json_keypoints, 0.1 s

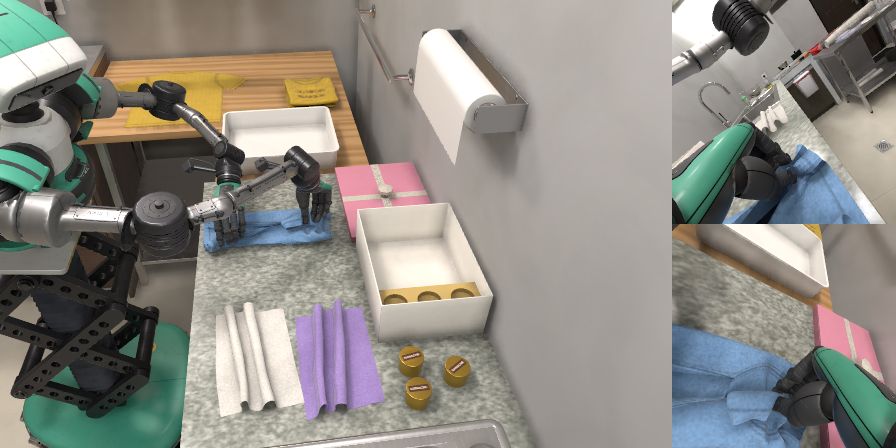R 628 -15 42, -6 -15 -99, 37 92 -16, 0, tips 16 38 125, 22 52 126, 4 47 125, -12 47 122, -28 49 110. L 417 -59 29, -3 -42 -91, 5 91 -42, 0, tips 18 -41 125, 22 -56 127, 3 -47 125, -12 -47 122, -28 -49 109. Base. Camera 552 -1064 890, 11 76 -64, 99 -14 0
{"right": {"points": [634.8, 3.7, 160.2, 624.1, -23.7, 43.4, 631.5, -5.4, 40.1], "thumb": [15.9, 38.3, 124.9], "index": [22.4, 51.7, 126.1], "middle": [3.5, 47.4, 125.5], "ring": [-12.4, 47.0, 121.9], "little": [-27.9, 49.0, 109.5]}, "left": {"points": [421.6, -9.6, 137.9, 417.9, -50.3, 24.6, 417.0, -68.4, 33.0], "thumb": [17.9, -41.4, 124.7], "index": [21.9, -56.2, 127.3], "middle": [2.9, -46.8, 125.5], "ring": [-12.2, -47.3, 121.6], "little": [-27.5, -48.9, 109.4]}, "base": [0.0, 0.0, 0.000]}

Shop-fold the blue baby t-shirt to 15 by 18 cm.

{"right": {"points": [634.9, 3.0, 159.7, 624.3, -24.4, 42.9, 631.7, -6.1, 39.6], "thumb": [21.7, 83.5, 97.2], "index": [17.3, 23.8, 110.8], "middle": [5.6, 33.9, 117.2], "ring": [-12.4, 47.2, 121.9], "little": [-27.8, 49.0, 109.5]}, "left": {"points": [421.7, -12.9, 137.5, 418.3, -52.5, 23.8, 417.3, -70.7, 31.9], "thumb": [22.1, -85.4, 96.6], "index": [18.6, -25.0, 111.6], "middle": [5.5, -34.5, 117.8], "ring": [-12.2, -47.2, 121.6]}}
